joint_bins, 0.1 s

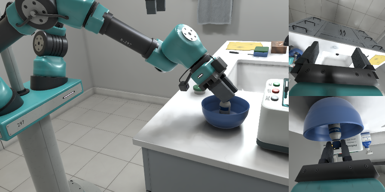R joints -13 61 71 -84 28 83, 913 -70 90, 71 -8 -70, 11 99 0, 24. L joints -12 19 96 -21 71 20, 578 277 282, 0 0 -100, 0 100 0, 94. Camera 974 -705 372, -40 82 -41, 91 41 -8

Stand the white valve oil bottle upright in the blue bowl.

128 128 128 128 128 128 125 128 128 128 128 128 128 255
